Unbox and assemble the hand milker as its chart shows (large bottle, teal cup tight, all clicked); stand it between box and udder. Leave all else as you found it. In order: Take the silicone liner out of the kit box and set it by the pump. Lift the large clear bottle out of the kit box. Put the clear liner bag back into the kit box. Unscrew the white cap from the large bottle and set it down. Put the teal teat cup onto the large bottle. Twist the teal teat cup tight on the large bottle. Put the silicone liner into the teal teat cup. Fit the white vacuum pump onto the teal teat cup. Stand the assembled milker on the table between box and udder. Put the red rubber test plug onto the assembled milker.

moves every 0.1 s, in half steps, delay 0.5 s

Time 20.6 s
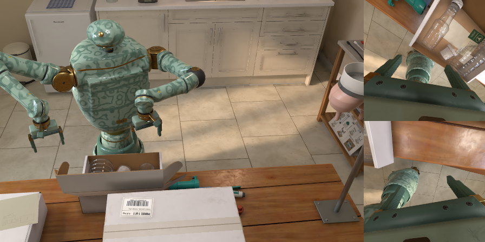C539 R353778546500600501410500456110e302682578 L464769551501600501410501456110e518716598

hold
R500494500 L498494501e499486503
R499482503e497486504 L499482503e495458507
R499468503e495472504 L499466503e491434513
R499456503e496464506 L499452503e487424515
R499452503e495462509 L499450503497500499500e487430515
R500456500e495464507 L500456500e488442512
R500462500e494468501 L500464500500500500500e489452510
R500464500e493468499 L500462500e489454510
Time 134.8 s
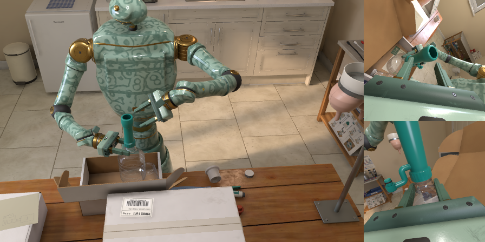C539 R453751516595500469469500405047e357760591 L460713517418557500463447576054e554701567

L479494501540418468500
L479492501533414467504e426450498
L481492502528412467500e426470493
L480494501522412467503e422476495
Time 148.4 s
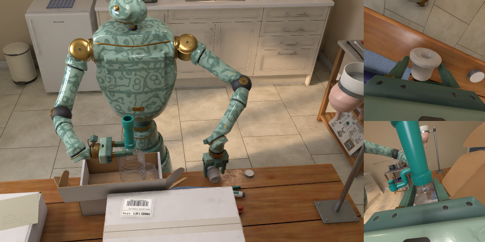C539 R453751517599500511511500401044e364753575 L542816540500600500597500525076e571724595

hold
L500498500500500500497
hold
L500498500500500500497
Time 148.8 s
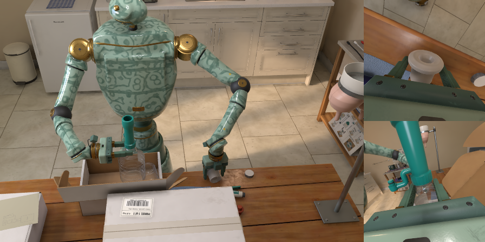C539 R453751517599500511511500401044e364753575 L541818540500600500597500525076e570725594

hold
L501500502500500500497
hold
L498498501500500500497
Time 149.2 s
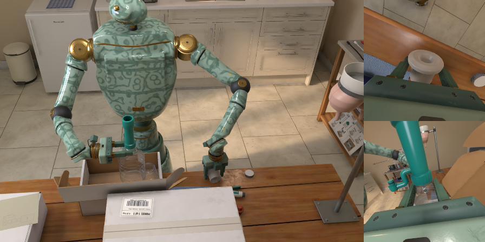C539 R453751517599500511511500401044e364753575 L541819540500600500597500525070e570725594

L498498501
L500500500500500500497
hold
L500498500500500500497
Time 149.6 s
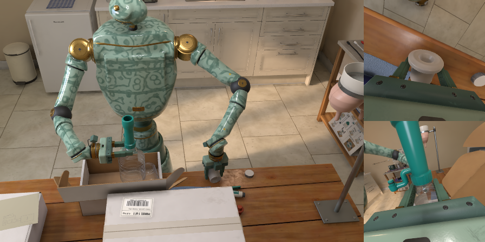C539 R453751517599500511511500401044e364753575 L542819540500600500597500525064e570725594

hold
L499498503500500500497
hold
L501500502
